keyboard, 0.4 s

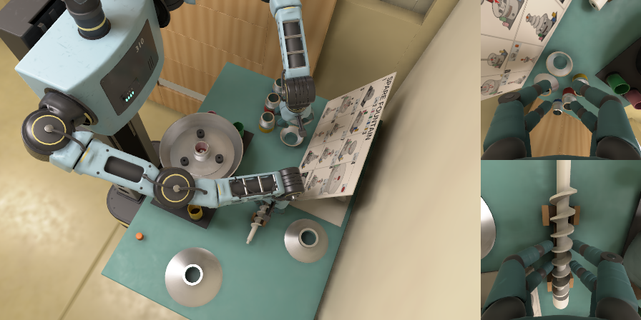R 103 1113 357, -17 98 8, -89 -19 41, 24, tips 18 -19 130, 19 21 131, -19 20 131, -19 -19 131. L 172 971 578, 7 97 23, -98 11 -18, 29, tips 18 23 131, 19 -22 131, -19 -22 131, -19 22 131. Base. Camera 1143, 1 91 41, 100 -1 0

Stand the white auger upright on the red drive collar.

R> r12 x16 thumb 0 2 -1 index 0 -4 -3 middle 0 -4 -3 ring 0 4 -3 L> d4 f9 w10 q1
